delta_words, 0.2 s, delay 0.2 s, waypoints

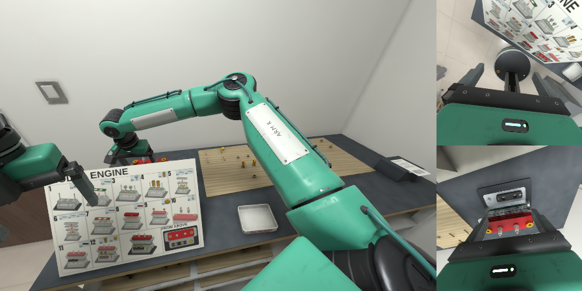R -315 393 455, -3 98 21, -99 0 -11, 97. L -293 240 146, 0 100 0, 85 0 53, 110. Base. Head -32 33. Camera 557, 0 55 84, 100 0 0

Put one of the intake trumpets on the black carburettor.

R right 88 up 31 away 29 cw 7 close 60 L right 0 tipaway 0 B500500500 E499501
